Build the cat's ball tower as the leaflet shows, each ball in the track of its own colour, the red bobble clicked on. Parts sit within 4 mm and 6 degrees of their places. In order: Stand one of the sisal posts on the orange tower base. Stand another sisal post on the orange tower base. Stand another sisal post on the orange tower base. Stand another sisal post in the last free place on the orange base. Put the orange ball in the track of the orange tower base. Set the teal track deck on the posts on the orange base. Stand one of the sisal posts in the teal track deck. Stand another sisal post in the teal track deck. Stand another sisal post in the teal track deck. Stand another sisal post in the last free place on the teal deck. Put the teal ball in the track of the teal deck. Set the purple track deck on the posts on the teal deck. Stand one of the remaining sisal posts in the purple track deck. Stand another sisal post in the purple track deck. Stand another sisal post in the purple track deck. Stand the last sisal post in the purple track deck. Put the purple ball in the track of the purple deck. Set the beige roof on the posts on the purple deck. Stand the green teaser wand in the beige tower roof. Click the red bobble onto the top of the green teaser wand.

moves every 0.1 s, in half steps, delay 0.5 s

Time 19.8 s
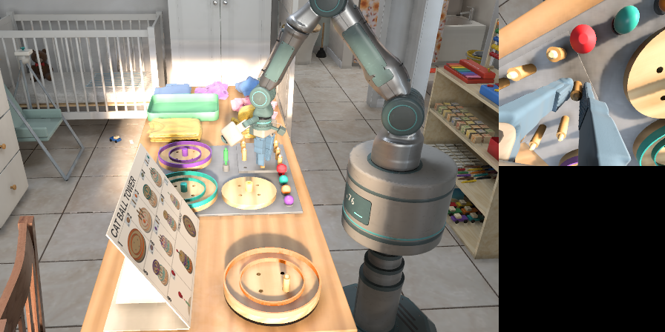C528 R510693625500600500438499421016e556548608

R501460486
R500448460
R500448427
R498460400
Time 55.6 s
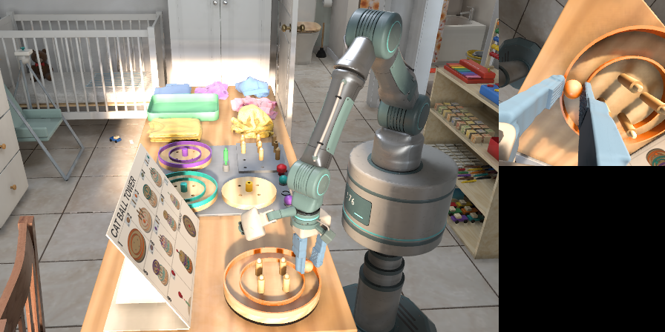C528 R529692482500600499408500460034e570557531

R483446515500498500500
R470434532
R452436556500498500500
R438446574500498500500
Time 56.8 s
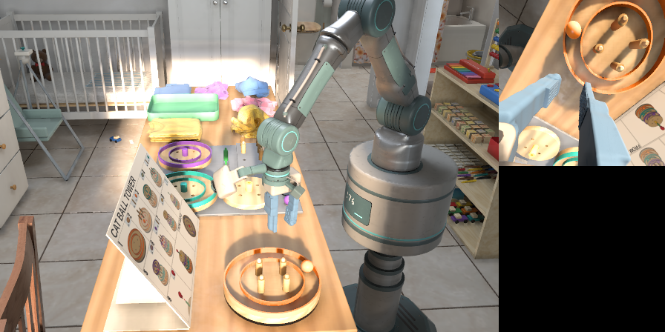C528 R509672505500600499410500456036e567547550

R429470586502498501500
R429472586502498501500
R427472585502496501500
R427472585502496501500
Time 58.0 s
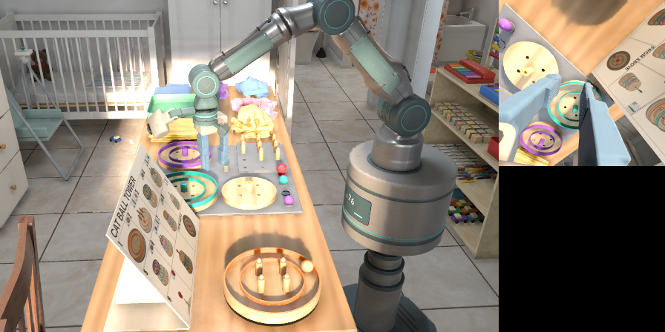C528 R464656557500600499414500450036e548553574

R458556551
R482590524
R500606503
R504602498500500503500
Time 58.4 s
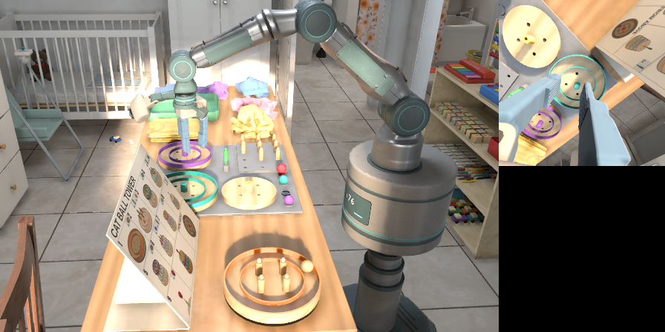C528 R448652574501600499415500448036e539561581

R504588498
R503570500
R503546500
R504528498
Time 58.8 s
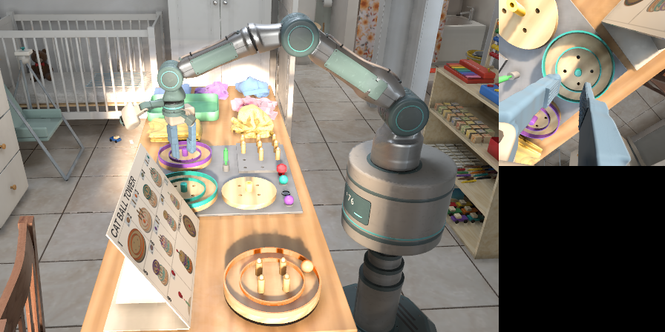C528 R442668581501600499415500447036e531571584

hold
R504502498
hold
hold
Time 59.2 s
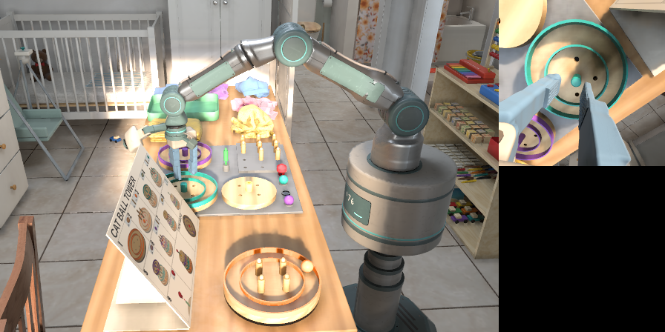C528 R442684582500600499415500447036e528577584

hold
R501506498
R501520498500498500493
R503532500
R504532501
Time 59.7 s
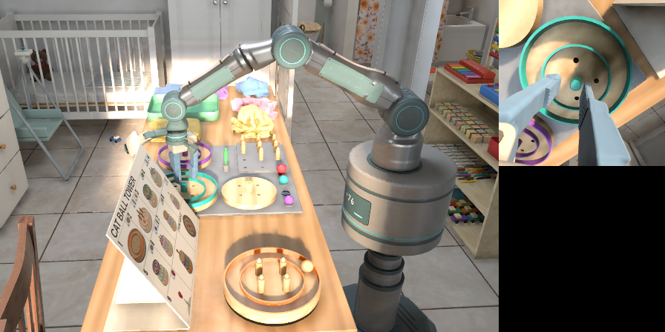C528 R442686581500600499415500447036e527578584

R506522499
R506512499502500501482
hold
hold
hold
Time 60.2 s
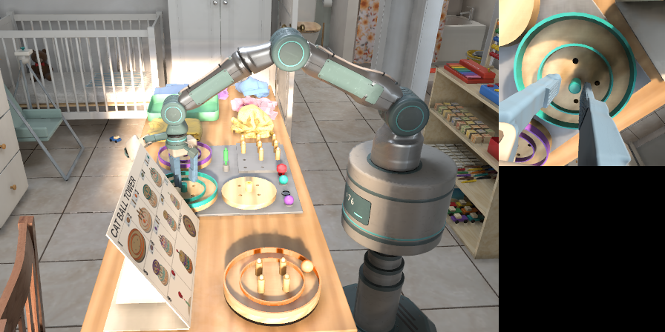C528 R442690581500600499415500447029e526581584

hold
hold
R503496500
R503482500
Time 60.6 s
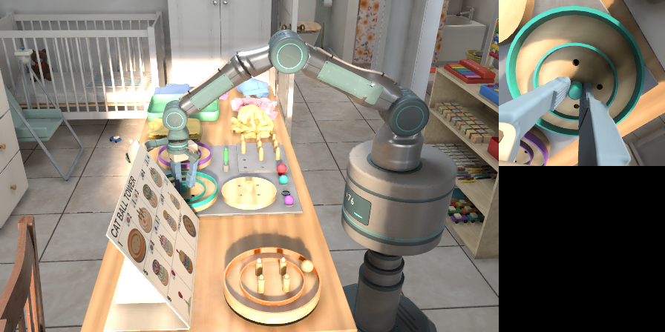C528 R443693582500600500415499447021e525581584

R503462500
R501432498500502500500
R503406500
R503386500
R503378500
R501376498
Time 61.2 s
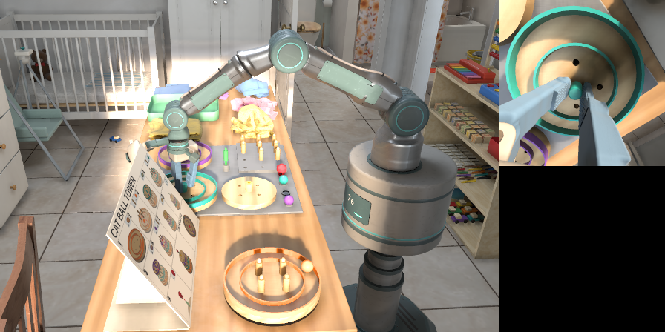C528 R443692582500600500415500447021e526580584

R506380495
R526398479
R550420458
R571454436
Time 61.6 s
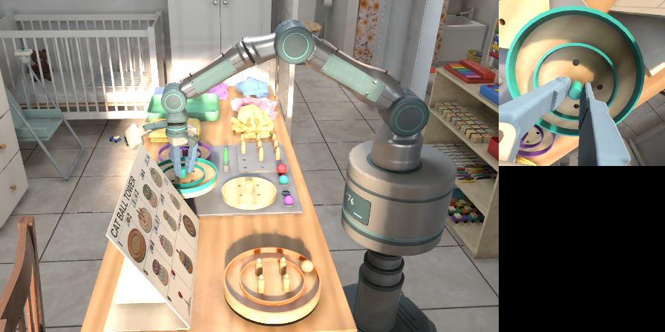C528 R443676582500600499415499447021e530573584

R584482426
R590504423
R592510422
R591512424498498499500
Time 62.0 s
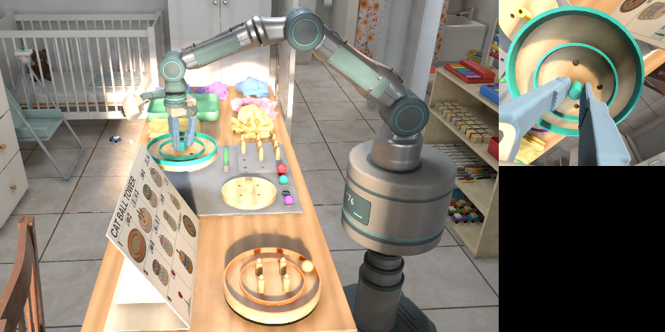C528 R446652579500600499415499447021e539561583

R590512423
R586512420
R583512415
R577514410
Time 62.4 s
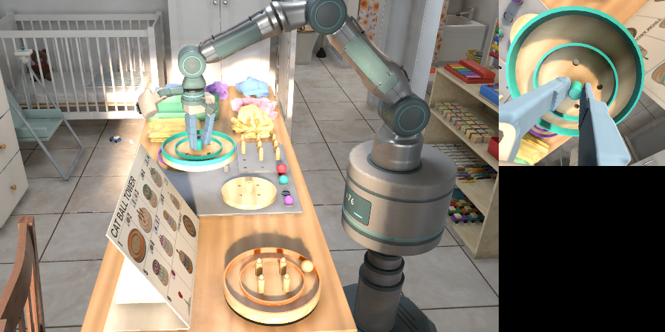C528 R460649566499600500415499447021e549552578

R569514404
R561514401
R552514396
R544514393500498500500
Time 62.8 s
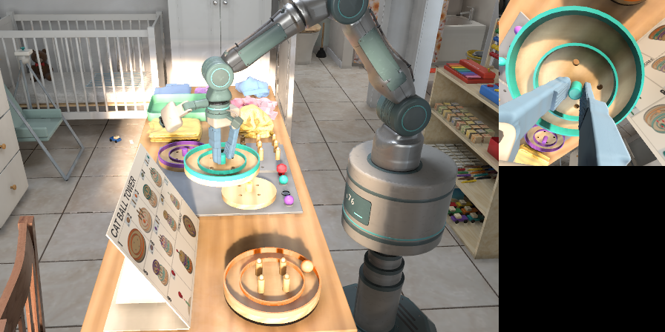C528 R480653548499600499415499447021e562543570

R538514388
R534512387
R531514388
R528514388
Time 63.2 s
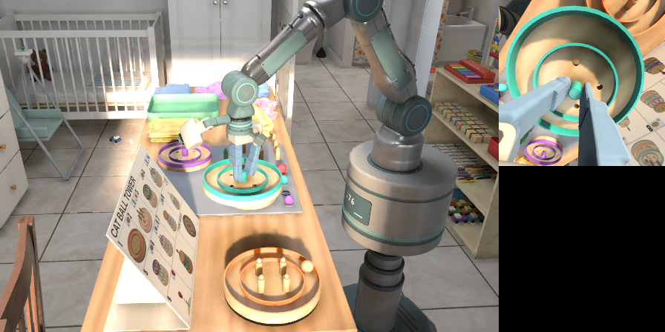C528 R493657528500600499415499447021e566543562

R527518389
R526524394
R526532404
R520538425
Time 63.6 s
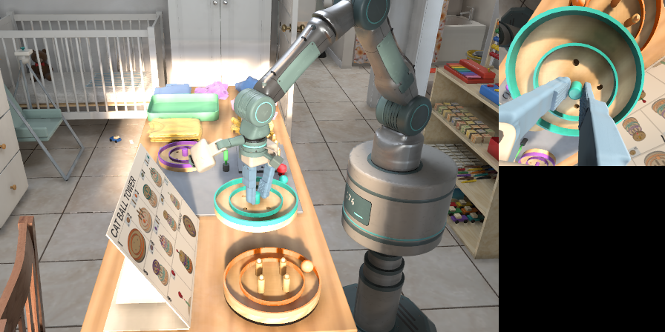C528 R500660505500600500416500446021e566547550

R513542447
R507536475
R503524492
R500508503
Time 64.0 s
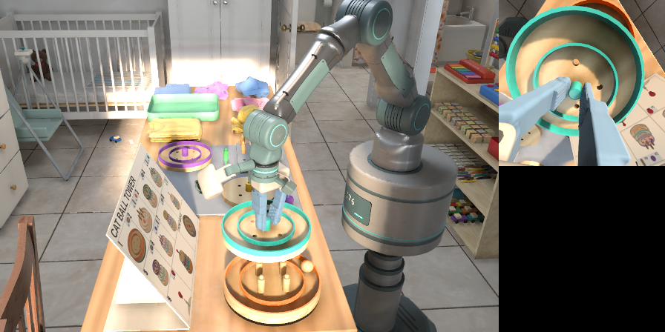C528 R505666483500600500416500446021e565555537

R500498503499500502500
hold
hold
hold
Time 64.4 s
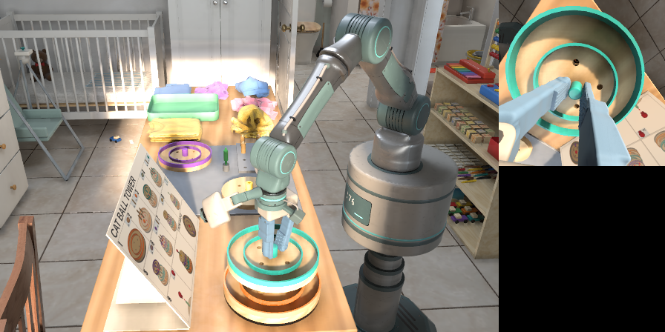C528 R508674473500600500416500446021e564561532

R502498504
R502502504
R502506504501500498500
R500508503
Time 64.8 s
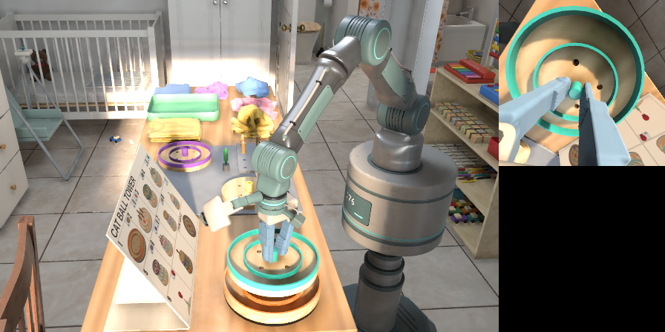C528 R508675473499600499416499446021e564560532

R500508503
R502508504
R502504504
hold
R502498501
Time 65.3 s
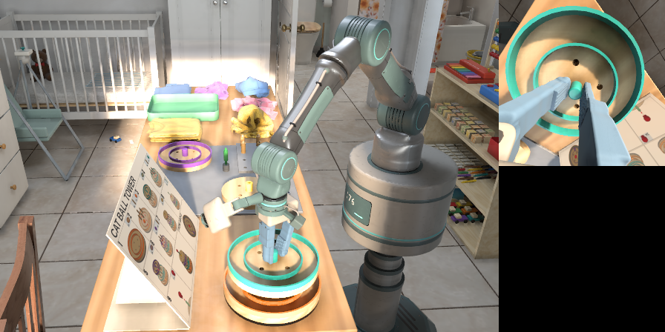C528 R508677473500600500416500446021e563562531

hold
hold
R500500503500500500510
hold
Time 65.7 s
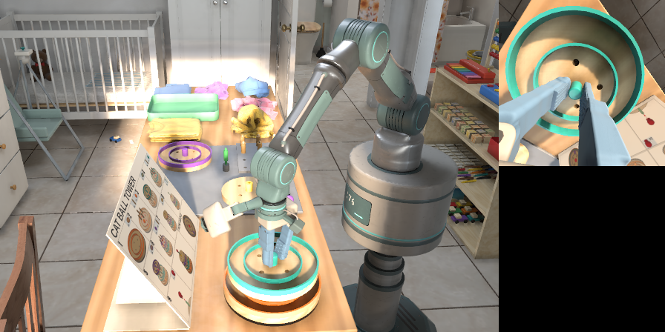C528 R508679473500600500416500446021e563562531

hold
hold
R500490503
R499476502
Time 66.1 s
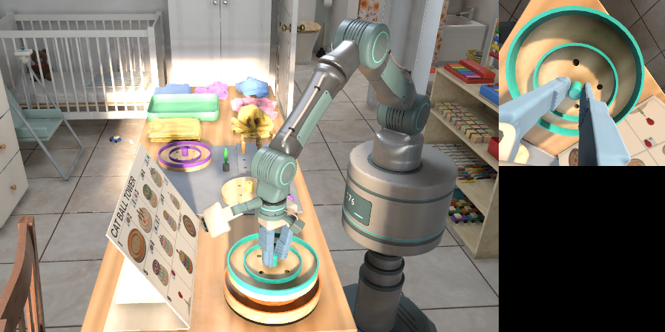C528 R508679473500600500416500446022e563562530

R498456503
R499434514
R500426540500498500500
R500440578500494500500
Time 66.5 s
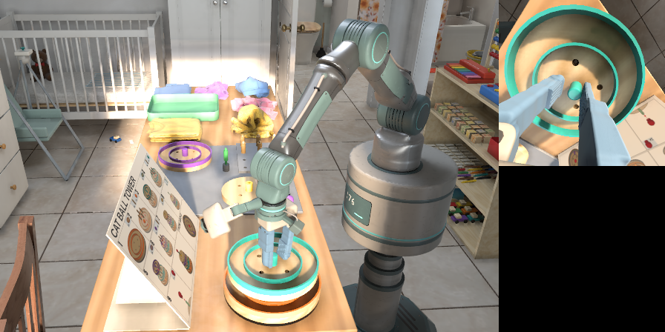C528 R508679473500600500416500446031e563562530

R501466607500494500500
R502486620498494499500
R502498622501494498500
R502504622501492498500
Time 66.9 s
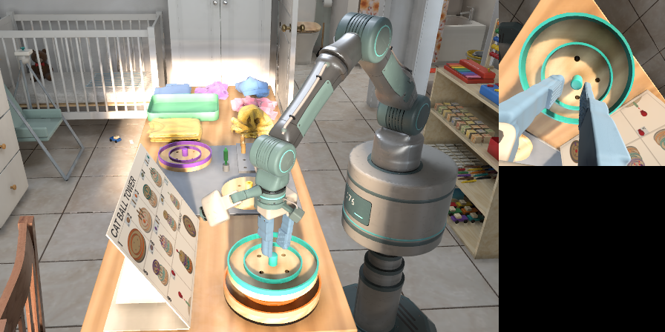C528 R507668476500600500416500446031e566557535

R502504622501492498500
R502504622500492500500
R502504622502494501500
R502506622503494500500
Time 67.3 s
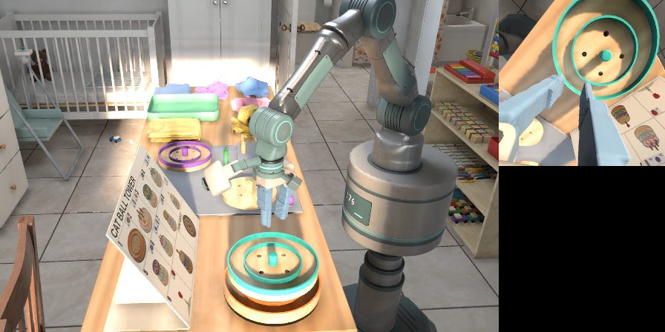C528 R507664499500600499418499442031e569547548

R502506622503494500500
R500506621501494498500
R502504620500492500500
R503504621503492500500
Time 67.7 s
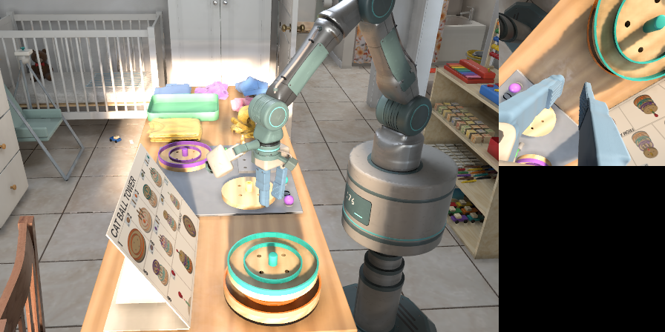C528 R508666523500600499422499438031e571541561

R502506622503494500500
R502506622503494500500
R500506621502494501500
R502504620502492501500
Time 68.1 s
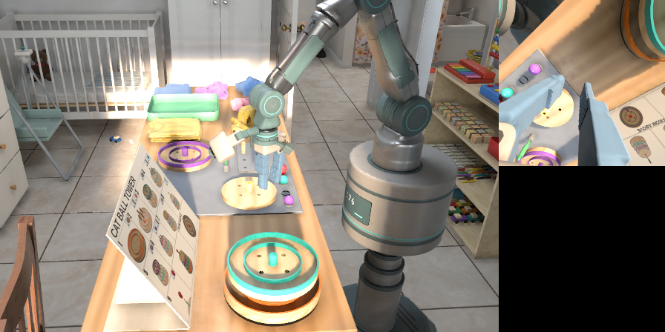C528 R508667547500600498425499434031e572537571

R502506620503492500500
R500506621503494500500
R500506621503494500500
R500504621503494500500
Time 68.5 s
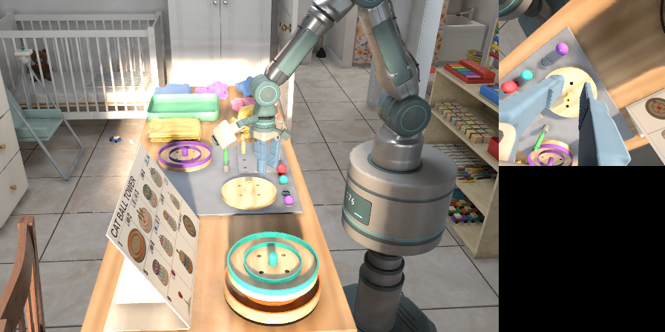C528 R508669572500600499428499431031e573536581

R500506621503492500500
R500508621502492501500
R500512618502494501500
R500516616503494500500
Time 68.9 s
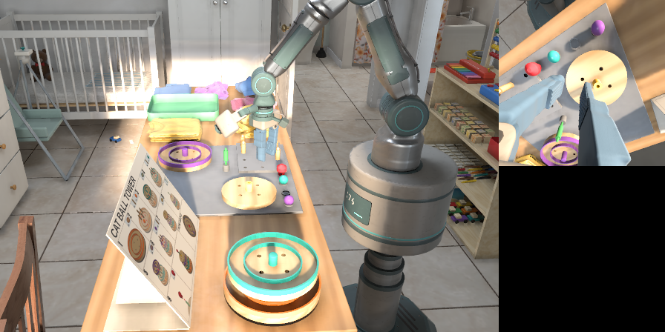C528 R508671597500600499432499427031e572536591

R501526604503494500500
R501536581
R501540554502498501500
R499536527
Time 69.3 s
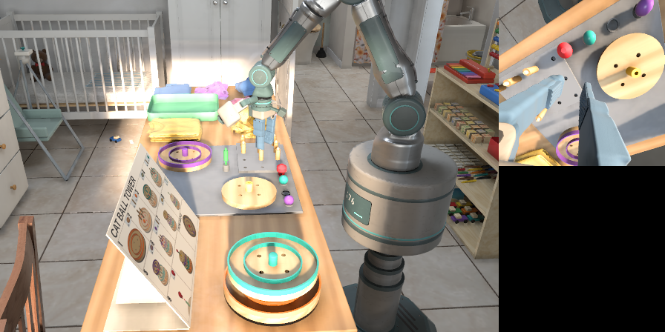C528 R508672621499600499435499424031e570538602

R500524510
R502510501
hold
hold
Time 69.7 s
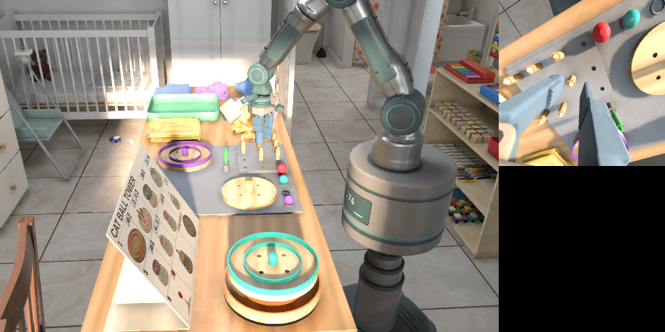C528 R509678637500600499438499422031e566542610

R501498498
hold
R501508498
R503520500
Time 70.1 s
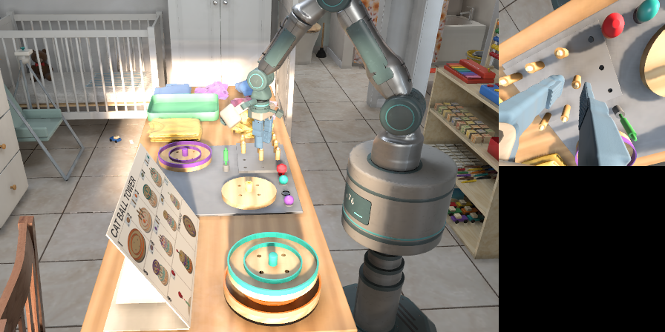C528 R509683640500600500438499422031e562545613

R504532498
R504538498500500500494
R503532500
R504522501
R504510501
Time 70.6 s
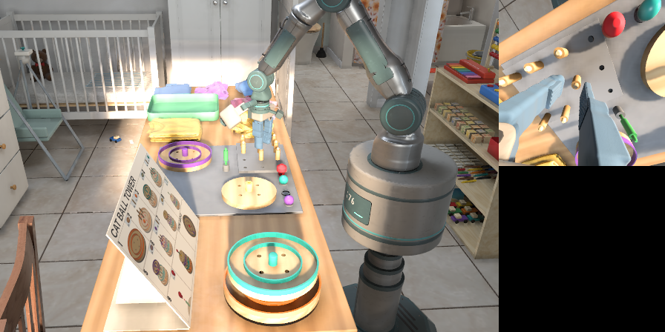C528 R508685640500600500438500422031e561546614

R504504501502500501487
hold
R503500500
hold
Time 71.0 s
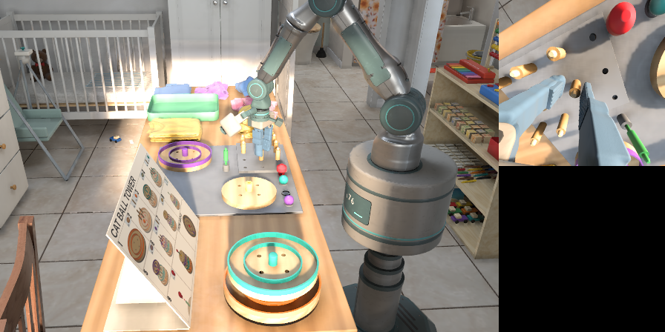C528 R509692640500600500438500422025e557550616

hold
hold
R503494500
R501480498
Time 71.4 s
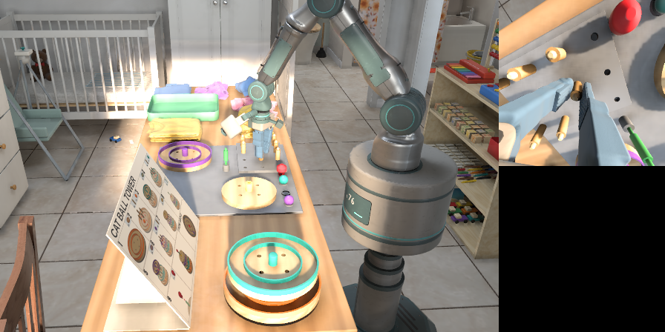C528 R509693640499600500438500422016e557550616

R500462490500496500500
R498446466500492500500
R495442438500486500500
R490450411500482500500
R487464395498480499500
R486476386498480499500
R486480383498478499500
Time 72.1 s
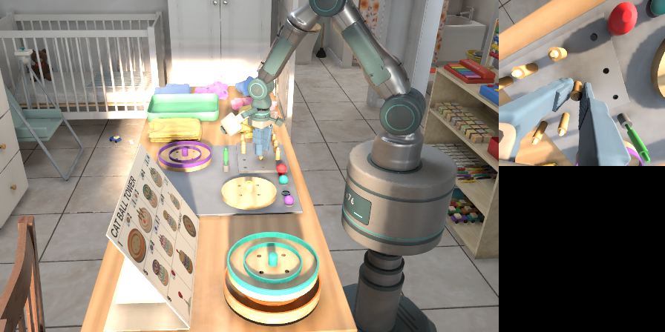C528 R509688639499600500439500421016e560546613

R487484382497478500500
R487484382497478500500
R486486383497478500500
R484484382497478500500
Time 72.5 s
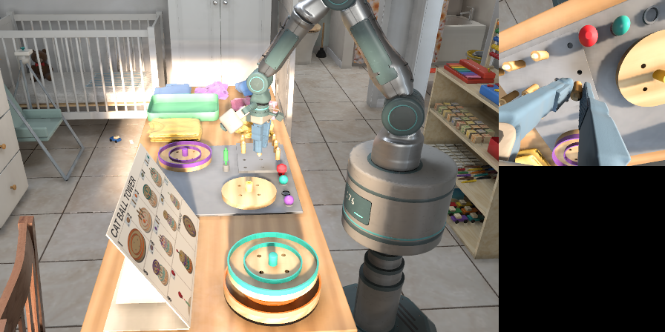C528 R507680624500600501448500415016e563542604

R484486382497480500500
R486484381497480500500
R490486381497478500500
R490484381497478500500
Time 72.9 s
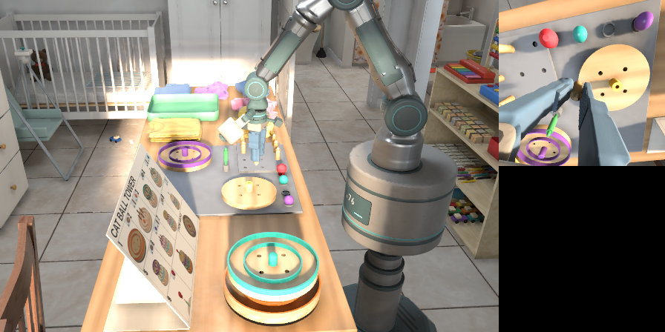C528 R503677600500600501462501408016e564540593

R494486382497478500500
R494486382497478500500
R499486383498478499500
R502484383498478499500
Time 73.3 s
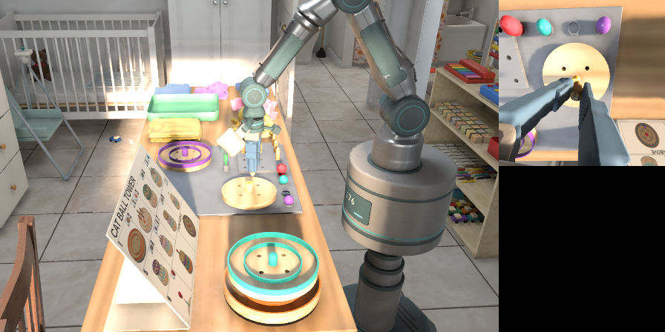C528 R499674574500600500478500403016e564540580

R506484381497478500500
R509486383497478500500
R510486385497480500500
R512486383497480500500
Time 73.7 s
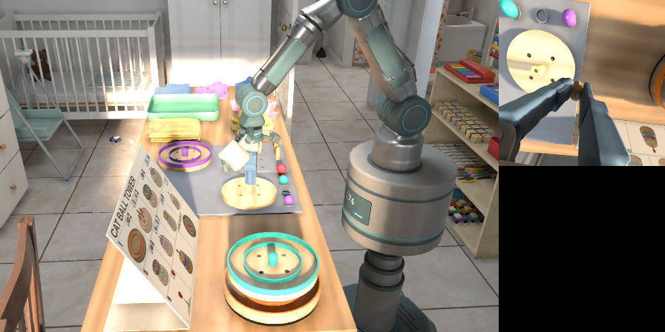C528 R498671550500600500493500400016e564542569

R512486383497478500500
R513484384497478500500
R512486386497478500500
R512486386497478500500
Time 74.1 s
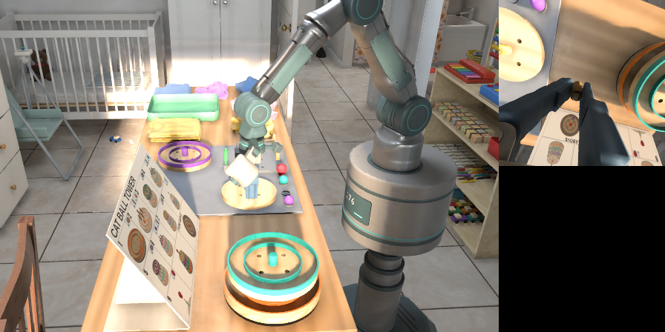C528 R499668526500600500509500400016e564545559

R512488386498478499500
R511492387498480499500
R511502390497480500500
R511514403497482500500
